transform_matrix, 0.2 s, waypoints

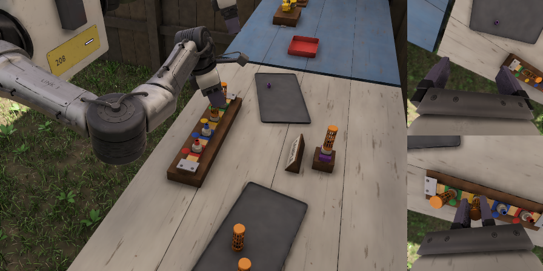R 475 65 112, 32 16 -93, 46 -89 0, 21. L 419 372 205, 29 11 -95, 34 -94 -1, 94. Camera 728 -689 628, -28 72 -63, 93 36 0
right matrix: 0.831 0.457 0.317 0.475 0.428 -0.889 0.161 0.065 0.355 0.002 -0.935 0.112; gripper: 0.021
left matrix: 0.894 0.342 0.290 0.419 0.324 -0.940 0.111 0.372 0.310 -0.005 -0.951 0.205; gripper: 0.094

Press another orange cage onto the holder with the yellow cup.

right matrix: 0.831 0.457 0.317 0.475 0.428 -0.889 0.161 0.064 0.356 0.002 -0.935 0.108; gripper: 0.012
